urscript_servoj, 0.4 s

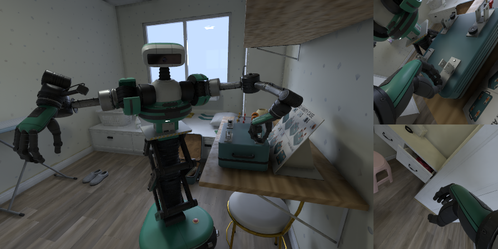R joints 132 98 -105 115 -114 87 -131, 423 -490 1117, 1 1 -100, 82 -57 0, 42, tips 15 18 125, 21 75 125, 4 76 125, -12 76 122, -28 78 109. L joints 107 48 -109 72 129 -109 -131, 459 293 1013, 0 -1 -100, 91 41 -1, 15, tips 15 -32 124, 25 -63 125, 6 -61 125, -10 -43 56, -22 -42 51. Torso joints 282. Base. Camera 1014 -315 1336, -87 39 -30, 42 91 -4
servoj([2.3004, 1.7114, -1.8350, 2.0114, -1.9875, 1.5222, -2.2883]) # right
rq_move(143) # right
set_thumb([0.015, 0.018, 0.125]) # right
set_index([0.021, 0.075, 0.125]) # right
set_middle([0.004, 0.076, 0.125]) # right
set_ring([-0.012, 0.076, 0.122]) # right
set_little([-0.028, 0.078, 0.109]) # right
servoj([1.8686, 0.8429, -1.8945, 1.2638, 2.2444, -1.9003, -2.2814]) # left
rq_move(214) # left
set_thumb([0.015, -0.032, 0.124]) # left
set_index([0.025, -0.063, 0.125]) # left
set_middle([0.006, -0.061, 0.125]) # left
set_ring([-0.010, -0.043, 0.056]) # left
set_little([-0.022, -0.042, 0.051]) # left
set_torso([0.282])
set_base([0.000, 0.000, 0.0000])

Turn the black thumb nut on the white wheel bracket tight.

servoj([2.3031, 1.7125, -1.8311, 2.0132, -1.9854, 1.5270, -2.2895]) # right
set_thumb([0.015, 0.019, 0.124]) # right
servoj([1.8878, 0.7688, -1.9178, 1.2906, 2.1010, -2.0152, -2.6279]) # left
rq_move(255) # left
set_thumb([0.019, -0.065, 0.109]) # left
set_index([0.021, -0.046, 0.119]) # left
set_middle([0.005, -0.048, 0.118]) # left
set_ring([-0.010, -0.044, 0.056]) # left
set_little([-0.021, -0.042, 0.051]) # left
set_torso([0.281])
set_base([0.000, 0.000, 0.0001])
